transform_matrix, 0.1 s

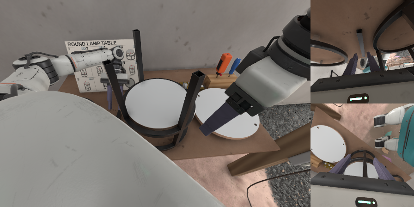R 347 27 920, 5 14 -99, -95 30 -1, 90. L 279 438 696, -57 -42 -71, 60 -80 -1, 37. Base. Head 40 50. Camera 129 49 1159, 49 41 -77, 64 -77 0
right matrix: -0.294 -0.955 0.051 0.347 -0.944 0.298 0.144 0.027 -0.153 -0.006 -0.988 0.920; gripper: 0.090
left matrix: 0.560 0.601 -0.571 0.279 0.431 -0.799 -0.419 0.438 -0.708 -0.011 -0.706 0.696; gripper: 0.037
base: 0.000 0.000 0.000
head: 0.696 0.872

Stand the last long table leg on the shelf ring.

right matrix: -0.293 -0.955 0.051 0.347 -0.944 0.298 0.144 0.027 -0.153 -0.006 -0.988 0.920
left matrix: 0.569 0.598 -0.565 0.279 0.422 -0.802 -0.424 0.437 -0.706 0.003 -0.708 0.679
